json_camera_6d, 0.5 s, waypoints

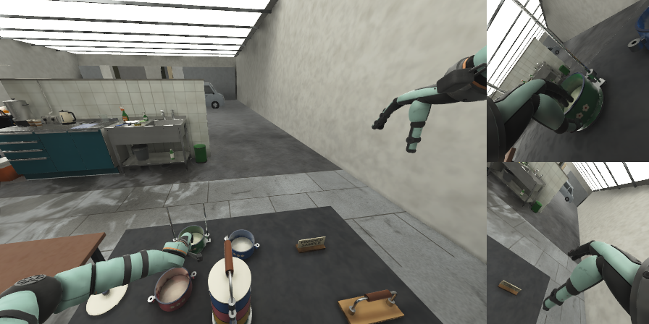R 318 -57 346, 1 79 61, 1 -61 79, 81, tips 13 -10 103, 18 89 104, 3 90 105. L -236 373 714, -5 76 65, 14 65 -75, 34, tips 12 -16 104, 20 -62 105, 5 -62 105. Base. Camera 696, 0 -90 -43
{"right": {"position": [0.318, -0.057, 0.346], "rotation": [-1.000, -0.002, 0.016, 0.014, -0.608, 0.794], "gripper": 0.081, "thumb": [0.013, -0.010, 0.103], "index": [0.018, 0.089, 0.104], "middle": [0.003, 0.090, 0.105]}, "left": {"position": [-0.236, 0.373, 0.714], "rotation": [0.988, -0.054, 0.142, 0.143, 0.645, -0.751], "gripper": 0.034, "thumb": [0.012, -0.016, 0.104], "index": [0.020, -0.062, 0.105], "middle": [0.005, -0.062, 0.105]}, "base": [0.000, 0.000, 0.000]}

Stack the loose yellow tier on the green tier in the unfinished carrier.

{"right": {"position": [0.318, -0.057, 0.345], "rotation": [-1.000, -0.001, 0.017, 0.014, -0.607, 0.794], "gripper": 0.081, "thumb": [0.013, -0.010, 0.103], "index": [0.018, 0.089, 0.104], "middle": [0.003, 0.090, 0.105]}, "left": {"position": [-0.256, 0.329, 0.623], "rotation": [0.999, -0.012, 0.041, 0.040, 0.630, -0.775], "gripper": 0.034, "thumb": [0.012, -0.016, 0.104], "index": [0.020, -0.062, 0.105], "middle": [0.005, -0.063, 0.105]}, "base": [0.000, 0.000, 0.000]}
